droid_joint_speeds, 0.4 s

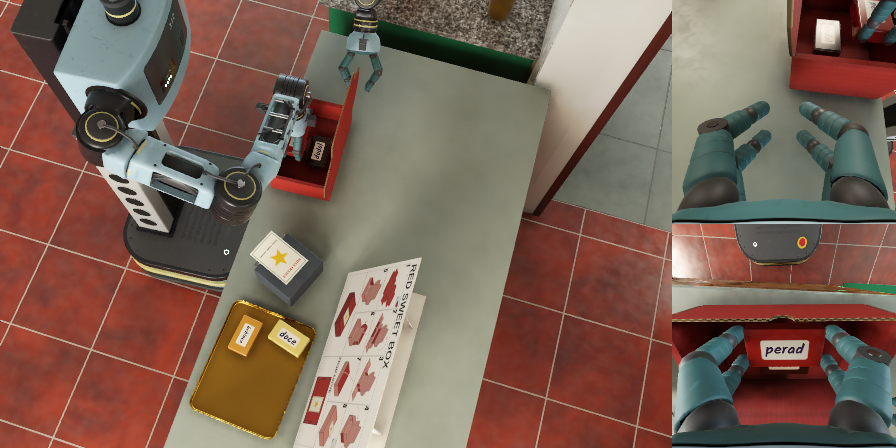R joints 76 13 -102 99 74 -78 0, 369 25 66, 0 -1 -100, 2 100 -1, 81, tips 19 -48 131, 19 49 131, -19 49 131, -19 -48 131. L joints 34 54 -50 80 111 -62 6, 487 217 54, 8 -73 -68, -99 -11 0, 30, tips 18 23 131, 19 -23 131, -19 -23 131, -19 23 131. Torso joints 757. Base. Camera 657 -760 1685, -8 34 -94, 97 23 0

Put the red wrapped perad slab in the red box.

[-0.11, -0.05, -0.08, -0.14, -0.09, 0.11, -0.04, 0.40, 0.000, -0.013, -0.001, 0.000, 0.019, -0.002, 0.000, 0.022, -0.002, 0.000, -0.021, -0.001, 0.00, 0.00, 0.00, 0.00, 0.00, 0.00, 0.00, 0.73, 0.000, 0.000, 0.000, 0.000, 0.000, 0.000, 0.000, 0.000, 0.000, 0.000, 0.000, 0.000, 0.000, 0.000, 0.000, 0.000]
